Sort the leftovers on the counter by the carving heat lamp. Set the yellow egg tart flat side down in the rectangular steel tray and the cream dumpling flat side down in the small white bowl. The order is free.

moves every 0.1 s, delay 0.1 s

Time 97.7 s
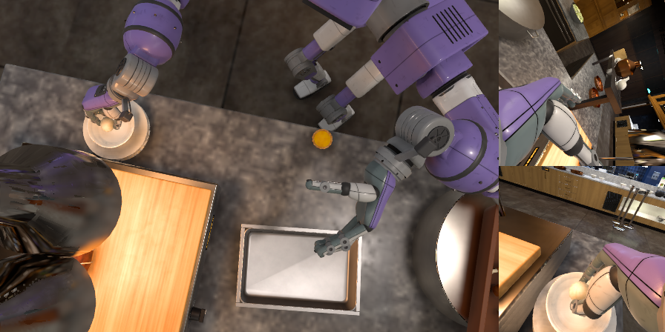C583 R411762315493594467402500521015t515526624i515568625m507543569r490541561e465729396 L527681255402499480482461590096t515512623i521394624m504394625r487393622e628714274

hold
R500502500
R499512500
R499523499
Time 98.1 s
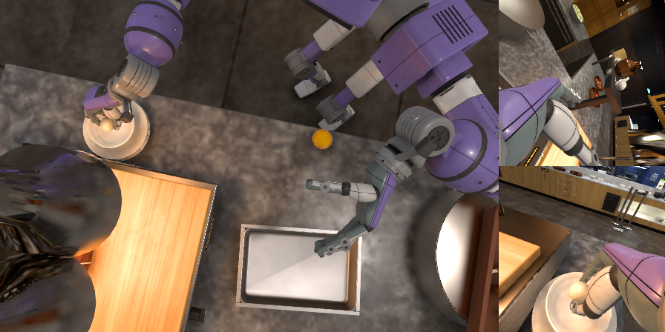C583 R411764315493594467402500521015t515526624i515568625m507544568r490542560e465730396 L527681255402499480482461590096t515512623i521394624m504394625r487393622e628714274

R500525499
R500520500
R500515501
R500512500
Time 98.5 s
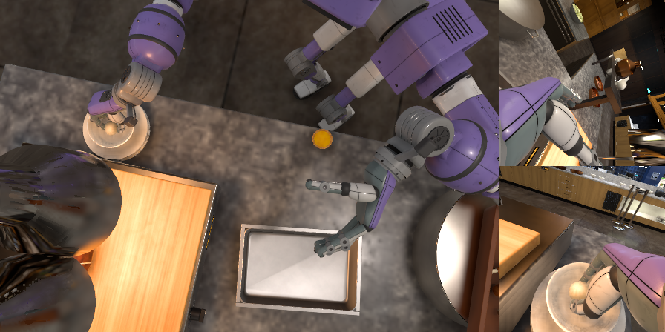C583 R411773315493594467402500521015t515526624i515568625m507544568r490542560e466734396 L527681255402499480482461590096t515512623i521394624m504394625r487393622e628714274

R500508500
R500506500
hold
R500501500
